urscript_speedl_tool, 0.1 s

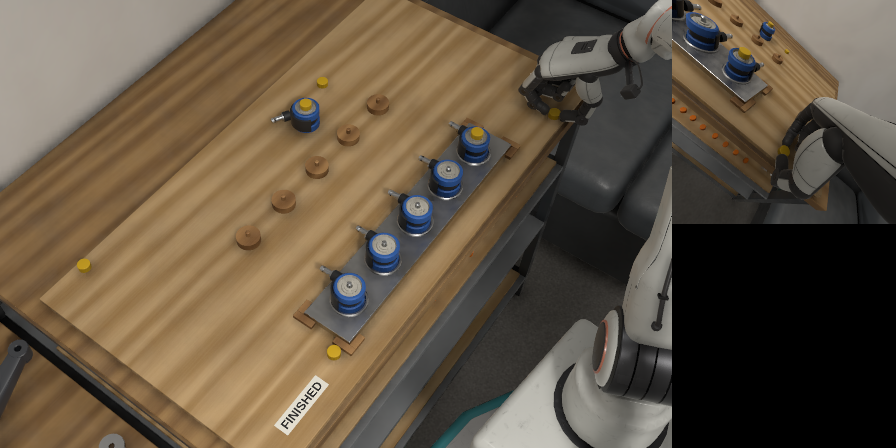R 404 1180 1084, 0 100 0, -88 0 48, 7, tips 24 45 154, 25 85 156, 9 62 100, -14 58 89, -30 56 81. Base. Camera 1190, 0 82 58, 100 1 0

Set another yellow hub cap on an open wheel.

speedl(in_tool([0.074, 0.035, -0.133, 0.00, 0.00, 0.00]), a=5)
rq_move(246)
set_thumb([-0.001, 0.018, 0.007])
set_index([0.000, 0.000, 0.000])
set_middle([0.000, 0.000, 0.000])
set_ring([0.000, 0.000, 0.000])
set_little([0.000, 0.000, 0.000])
set_base([0.000, 0.000, 0.00])
